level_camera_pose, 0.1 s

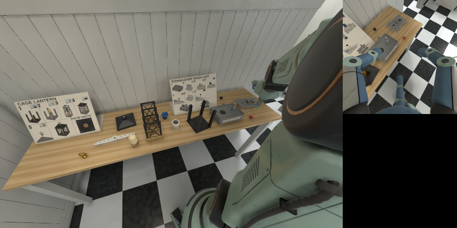R 446 334 459, 46 71 54, 45 33 -83, 89, tips 0 -53 147, 45 26 146, -45 26 146. Base. Camera 724, 0 71 70, 100 0 0
R611583365546571554545533417089t500500500i500500500m500500500 B500500500

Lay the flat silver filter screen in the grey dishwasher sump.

R596584374537568563562533428090m499500500
